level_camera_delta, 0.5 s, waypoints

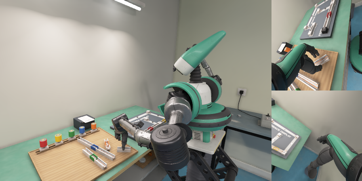R 395 85 1295, 0 100 0, -75 0 66, 96, tips 15 -12 123, 21 106 124, 4 106 125, -13 107 122, -28 104 102. L -53 483 749, 0 100 -1, 2 -1 -100, 36, tips 15 -22 125, 24 -73 126, 7 -73 125, -10 -40 66, -22 -39 59. Base. Camera 1351, 1 21 98, 100 -3 0

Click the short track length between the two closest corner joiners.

R500499500500500500500 L500521500500500500500t500500500i500500500m500500500r500500500l500500499 B500501500
